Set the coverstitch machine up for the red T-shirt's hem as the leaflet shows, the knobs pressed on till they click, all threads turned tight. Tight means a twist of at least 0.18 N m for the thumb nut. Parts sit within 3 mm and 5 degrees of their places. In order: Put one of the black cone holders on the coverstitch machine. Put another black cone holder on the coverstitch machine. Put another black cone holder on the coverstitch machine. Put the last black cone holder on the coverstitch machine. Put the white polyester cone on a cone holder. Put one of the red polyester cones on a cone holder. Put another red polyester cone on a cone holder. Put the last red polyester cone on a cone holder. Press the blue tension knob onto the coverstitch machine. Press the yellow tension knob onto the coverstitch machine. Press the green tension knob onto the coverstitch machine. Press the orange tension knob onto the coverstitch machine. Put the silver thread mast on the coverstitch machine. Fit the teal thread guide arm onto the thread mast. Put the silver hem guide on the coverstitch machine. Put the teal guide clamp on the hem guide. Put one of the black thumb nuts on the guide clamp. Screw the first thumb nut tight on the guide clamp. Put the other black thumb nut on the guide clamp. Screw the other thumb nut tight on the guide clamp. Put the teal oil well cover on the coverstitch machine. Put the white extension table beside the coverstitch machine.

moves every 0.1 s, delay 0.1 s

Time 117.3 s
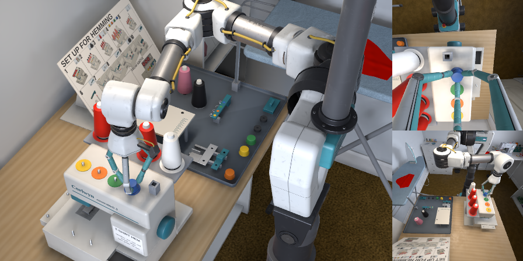C547 R459800488499600500413499451024t500480698i516508699m485508698e506727566

R501517498t500525491i472481487m526483488
R501517498t500527490i466482484m532482484
Rt500530489i463480481m536479482
Rt500531488i462478481m537478481
Ri462478481
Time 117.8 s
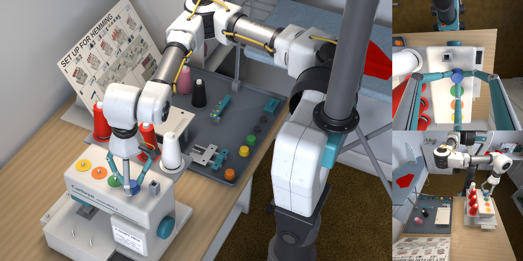C547 R459802488499600500413499451023t500480698i514508698m486509698e506728566

hold
hold
R501508499
R501503499
R501499499
R501496498
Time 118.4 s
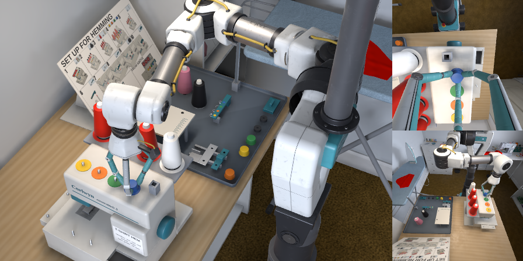C547 R459801488499600500413499451023t500480697i514509698m487510698e506728566

R501495498
R501496498
hold
hold
Rt500516495i480488492m519488492
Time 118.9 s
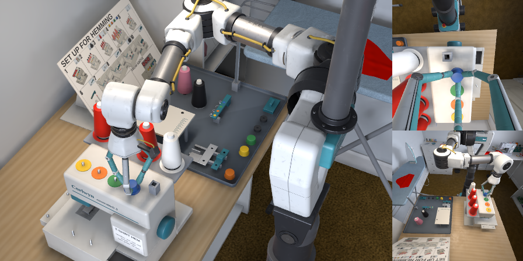C547 R459801488499600500413500451022t500480697i514509698m487509698e506728566

R501497498500499500500t500499500i499500500m500500501
Ri501500500m499500500
R501497498500500500500t500499500i501501500m499501500
Rt500499500
R500497499i501500499m500500499
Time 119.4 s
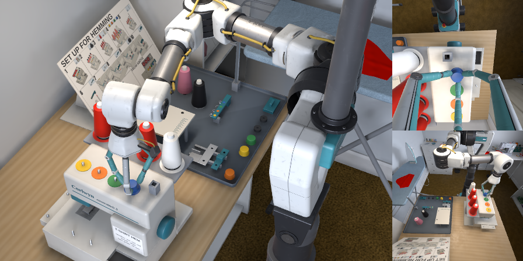C547 R459800488499600500413499451028t500477698i517510699m484511699e506727566

R500489499
R501479500t500499500i501501500m499500500e501486502
R503465504e504476506
R506455511i504502501m495502501
R510449524t500499501i504502501m495502501
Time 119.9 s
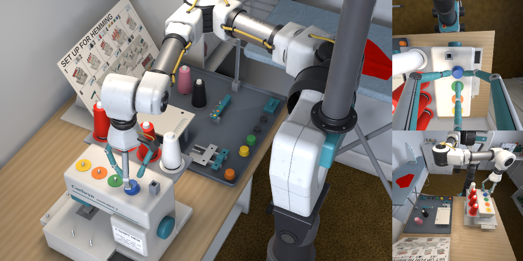C547 R460791489499600500413499451031t500476698i518511699m483511699e507721568

R515449536i504502501m495502501
R519454548t500498501
R523461555
R525471560501499499500i501500500m499500500
R527481563
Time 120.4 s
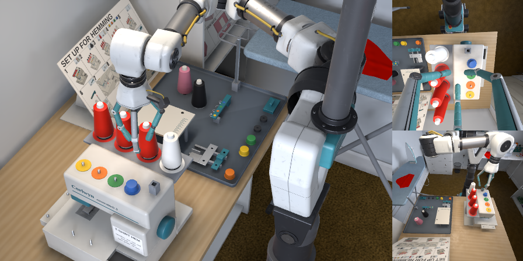C547 R468773510499600500413499450039t500474699i522513700m478513700e522713581

R527493565
R528502565
R528514564500499499500
R528523561e563516527
R527532557e563517523
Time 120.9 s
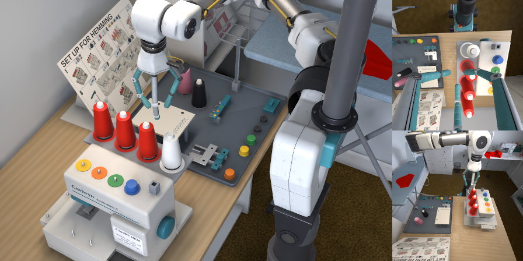C547 R478776534500600499414499450039t500474699i523513700m477513700e546716594

R527537554501499500500
R527543550
R528547547
R529550543
R530552539
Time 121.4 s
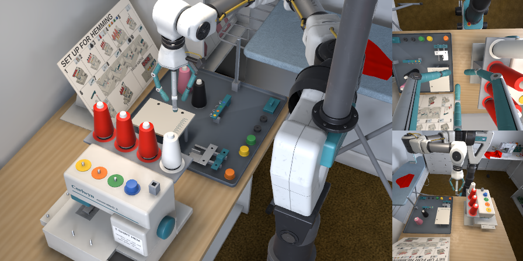C547 R489793555500600500414500449039t500474699i523513700m477513700e568724600

R531553536501499500500
R533555533
R535556530500499500500
R538556526500499500500
R541555522
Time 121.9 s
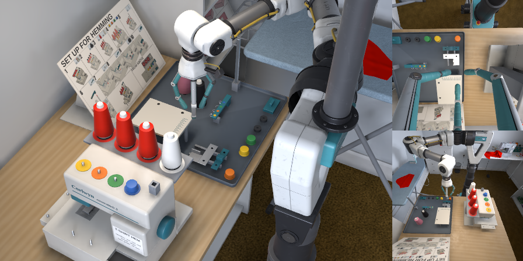C547 R502815569500600499415500448039t500474699i523513700m477513700e587730600

R544554518
R547554514
R549553511501499500500
R551551507
R553550504
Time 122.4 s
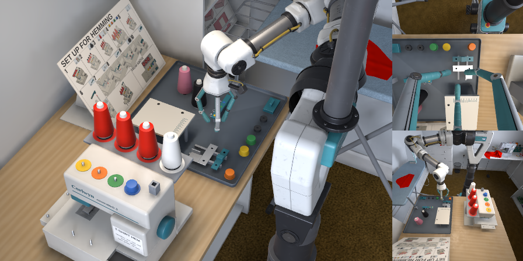C547 R520837575500600500415500447039t500474699i523513700m477513700e603732597

R552547501
R551544499
R541537498
R529529497
R516518498
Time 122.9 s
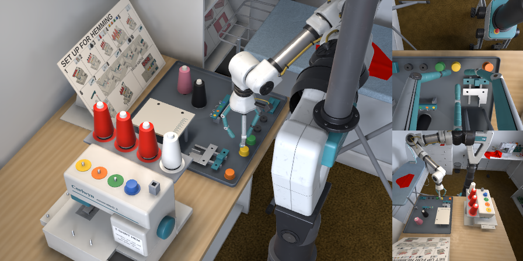C547 R539855575500600500415500447039t500474699i523513700m477513700e612732594

hold
hold
hold
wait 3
R499507498500499500500
R499516498t500502500i497499500m503498500
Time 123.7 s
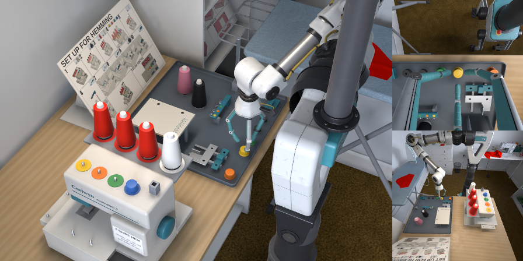C547 R540857575500600500415500447039t500474699i523513700m477513700e613732594

R499524498t500504500i495498500m504497500e489508503
R500524499i496497500m504497500
R500517499500500501500t500504500i496497500m505498500
Rt500504500i496497500m505498500
Rt500504500i495498500m505498500
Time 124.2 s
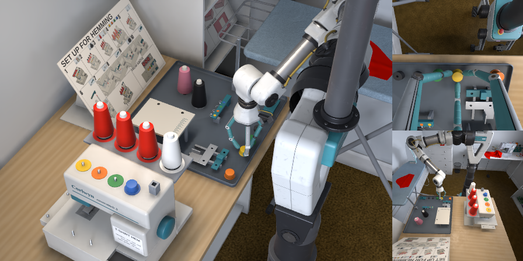C547 R540865575500600500416500446028t500479699i518510700m483510700e609735595

Rt500502499i496498498m504497498
Rt500506498i491495496m509494496
Rt500510496i486492494m514491494
Rt500510497
Ri487492496m512492496
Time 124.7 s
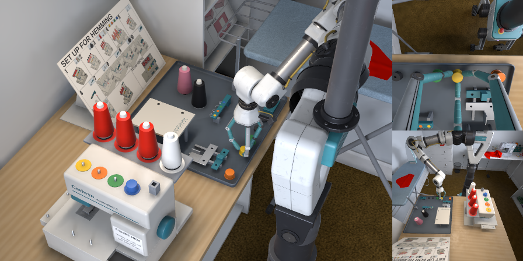C547 R540866575499600500416499446025t500480698i516509699m485509699e609735595

R501495498
R500485498
R494473498t500508498i490493496m510494497
R482460497t500506499i492494497m508495498
R469452495
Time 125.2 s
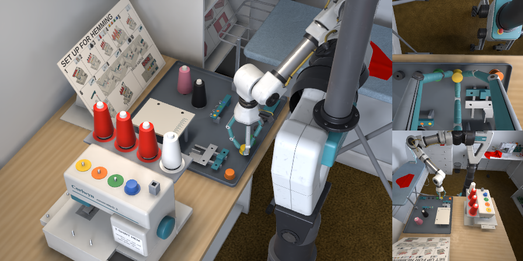C547 R539861575499600500416499446025t500480698i516509699m484509699e610733595

R457448492
R449448490i492494497
R445449489
R443449488500501499500
R443450487e457499509
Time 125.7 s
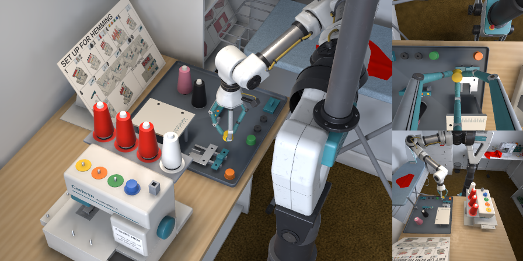C547 R521841573499600500416499446025t500479699i516509699m484509699e600734597

R442450486500501500500
R443450485
R443450484
R444449483500501500500
R445449481
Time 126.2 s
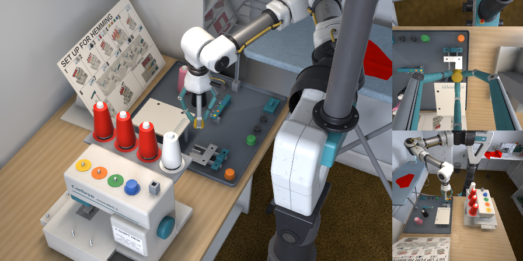C547 R498822568500600500415500447025t500479699i516509699m484509699e580732600

R447448480t500507498i493493497
R448447478e449484496
R450446476500501500500e448481493
R451446474e447479490
R452446472
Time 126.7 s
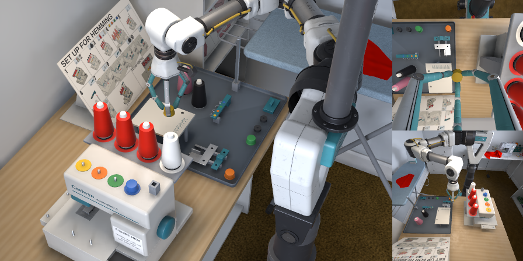C547 R477801560500600500414500448025t500479699i517508699m485509699e557726598

R453446469
R454447467500501501500
R454449464i492494497m507494497
R454452461
R453458457e446476469
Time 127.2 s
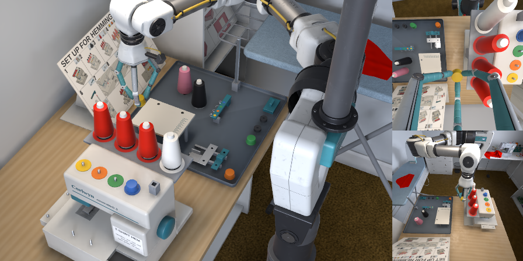C547 R457781548500600499414499449025t500479699i516508699m485508699e536718590

R451466453
R450480450
R449496447500501501500
R450513448
R453528450500501501500
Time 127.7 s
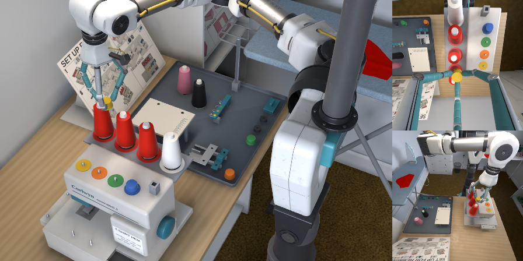C547 R437771529500600499414499450025t500479699i516508699m485508699e513713574

R457539455
R463547460t500509497e468522462
R471547469t500510497i490493497m509493497e476522469
R480541479t500511497i489492496m510492496e485519479
R490530488i488491496m511492496
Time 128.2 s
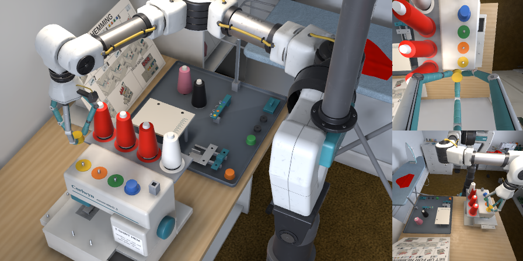C547 R420789513500600500413500450025t500480699i516509699m485508699e500721559

R496516494
hold
Rt500507498i493494497m507495497
hold
hold
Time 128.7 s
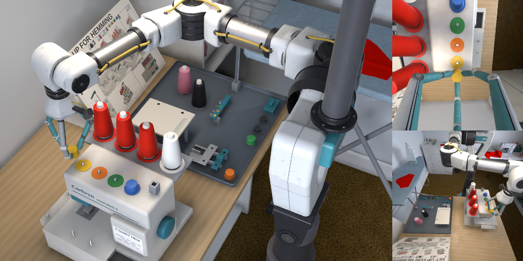C547 R419794512499600499413499450025t500479699i516509699m484508699e500723558

Rt500508498i493493497
hold
hold
hold
R507501495
R513503491501501499500
